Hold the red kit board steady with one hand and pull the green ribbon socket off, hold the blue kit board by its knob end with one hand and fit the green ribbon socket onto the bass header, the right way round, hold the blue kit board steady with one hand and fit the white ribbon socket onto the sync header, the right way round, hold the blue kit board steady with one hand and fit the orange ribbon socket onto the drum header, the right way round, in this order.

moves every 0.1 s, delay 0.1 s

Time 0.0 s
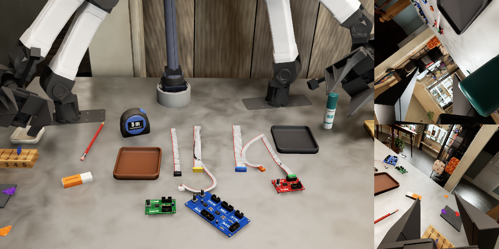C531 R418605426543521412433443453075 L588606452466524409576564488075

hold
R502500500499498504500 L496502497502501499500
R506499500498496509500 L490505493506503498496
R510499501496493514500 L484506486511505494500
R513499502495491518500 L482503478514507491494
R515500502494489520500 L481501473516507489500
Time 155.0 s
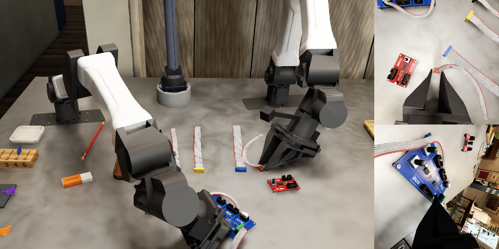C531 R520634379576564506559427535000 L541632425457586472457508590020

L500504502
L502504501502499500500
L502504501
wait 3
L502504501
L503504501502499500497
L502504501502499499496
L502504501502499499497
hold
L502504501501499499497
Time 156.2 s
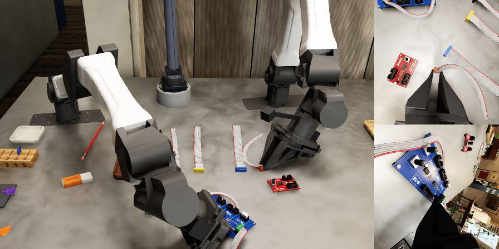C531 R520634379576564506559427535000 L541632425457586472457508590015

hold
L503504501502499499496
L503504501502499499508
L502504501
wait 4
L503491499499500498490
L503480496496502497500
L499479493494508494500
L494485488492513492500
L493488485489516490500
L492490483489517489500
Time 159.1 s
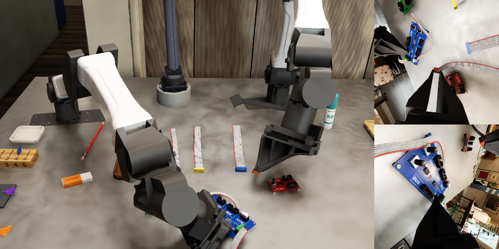C531 R520634379576564506558427535000 L533620406472585455550553568014

L494499487488518490500
L494500488488518490500
L495501488488518489500
L496504492489519489500
L497507495490519489500
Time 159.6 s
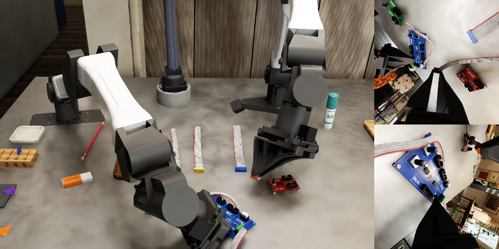C531 R520634379576564506558427535000 L531620403471581449573553543014

L497507495490518490500
L496506494489518490500
L494507496489519491500
L493509498489519491500
L494510499490519491500
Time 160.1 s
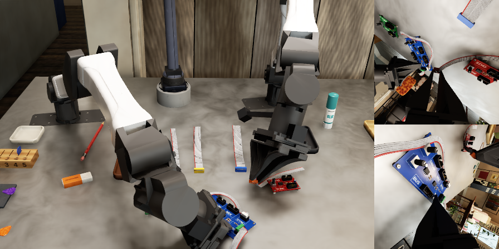C531 R520634379576564506558427535000 L530621400469577444588545513014

L494510499489519491500
L494508498488518490500
L494506497487518490500
L495502497486518491500
L496499496485517491500
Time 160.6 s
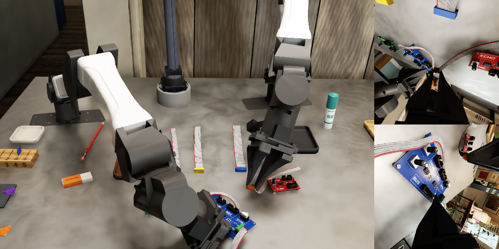C531 R520634379576564506558427535000 L528623399464572440593532483014

L495498497484517491500
L494496497484517491500
L494496497484516491500
L495497496485515491500
L495498498487513493500
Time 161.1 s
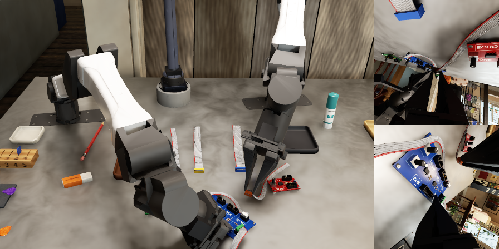C531 R520634379576564506558427535000 L527624397460565435589512456014

L496498499490510495500
L496497500493506497500
hold
hold
hold
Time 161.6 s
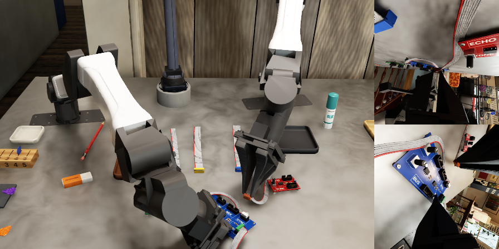C531 R520634379576564506558427535000 L526625397457560433584499445014

L499507502500500499508
L499517502502498499500
L500519501503498499500
L500518501
L502517507504500498500
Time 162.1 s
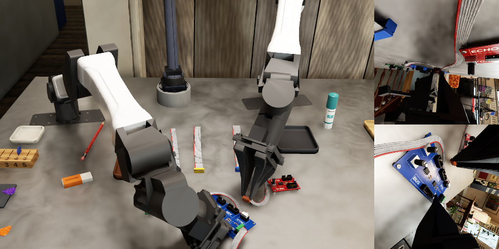C531 R520634379576564506558427535000 L526628397458561433584500446015

L505518513507500497500
L509526522511499496500
L512537533517499494500
L515546543522499492500
L519553551525499491508
